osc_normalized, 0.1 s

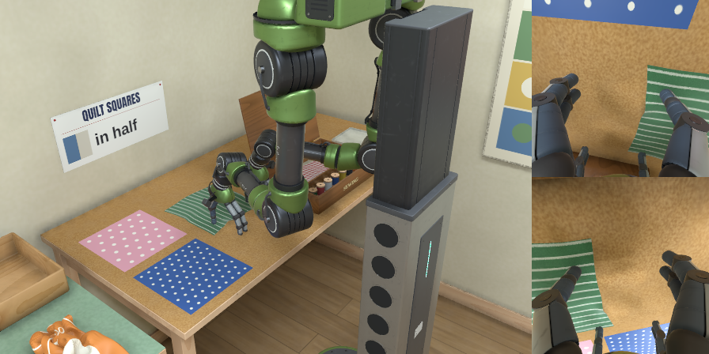R 461 -89 42, -14 0 -99, -99 0 14, 113, tips 0 -65 146, 12 64 147, -12 64 147. L 460 79 39, -14 0 -99, 99 1 -14, 114, tips 0 66 145, 12 -65 147, -12 -65 147. Base. Camera -569 1041 965, 58 -66 -48, -76 -65 -4

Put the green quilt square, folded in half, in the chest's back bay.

[0.038, 0.002, 0.012, -0.002, -0.012, 0.000, -0.50, 0.000, 0.050, 0.000, 0.000, -0.050, 0.000, 0.000, -0.050, 0.000, 0.037, -0.005, 0.012, -0.002, -0.012, 0.000, -0.53, 0.000, -0.050, 0.000, 0.000, 0.050, 0.000, 0.000, 0.050, 0.000, 0.000, 0.000, 0.000]
